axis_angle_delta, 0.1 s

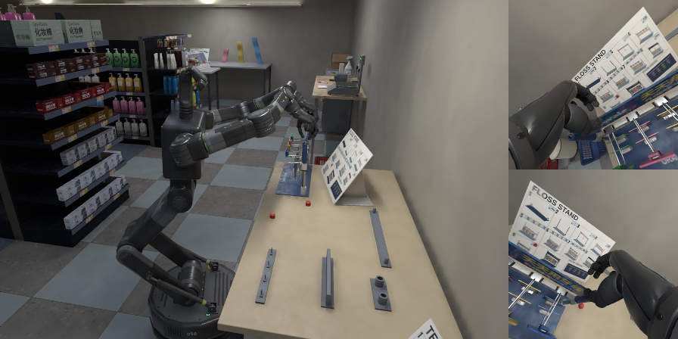R 583 57 308, 9 -2 -100, 97 -24 9, 28, tips 15 25 124, 24 69 125, 6 69 125, -10 40 65, -22 39 58. L 644 289 298, 9 -2 -100, -96 26 -9, 21, tips 15 -29 125, 23 -65 125, 6 -65 126, -10 -40 66, -21 -39 59. Base. Camera 219 -1536 827, 6 91 -40, 100 -6 1

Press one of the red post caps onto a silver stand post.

right position: -0.3 -2.6 3.1; rotation: -0.03 0.13 0.99 9.1; gripper: 4.2; thumb: 0.0 -0.7 0.0; index: 0.0 0.6 0.0; middle: 0.0 0.6 0.0; ring: 0.0 0.0 0.0; little: 0.1 0.0 0.1
left position: -0.3 0.0 3.2; rotation: -0.19 -0.56 -0.80 0.1; gripper: 2.1; thumb: 0.0 0.0 0.0; index: 0.0 0.1 0.0; middle: 0.0 0.0 0.0; ring: 0.0 0.0 0.0; little: 0.0 0.0 0.0
base: 0.0 0.0 0.0
